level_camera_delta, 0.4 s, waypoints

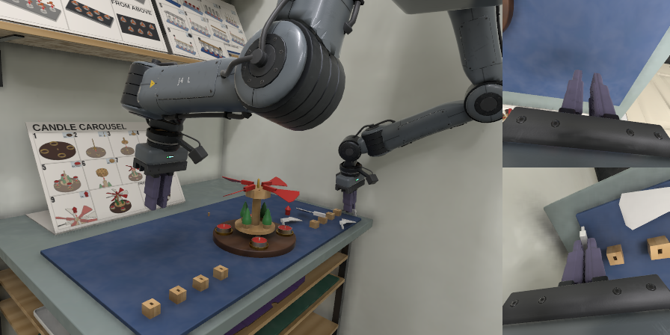R 353 316 1049, 15 97 18, -74 23 -63, 7. L -184 214 653, -14 98 11, -63 0 -77, 15. Base. Camera 1203, 1 19 98, 100 -7 0

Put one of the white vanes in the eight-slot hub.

R490473494500502501494 L500500500500500500500 B500500500
